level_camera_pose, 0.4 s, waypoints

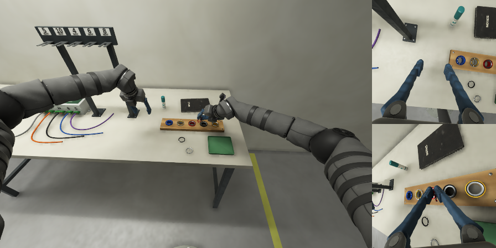R 85 551 639, -40 71 58, 88 47 4, 3. L -235 487 619, 3 93 38, 100 0 -7, 60. Camera 1431, 0 69 73, 100 0 0
R521638410460571558588547504003 L441622405503593538600500493060

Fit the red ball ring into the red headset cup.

R509639412454567557585553506000
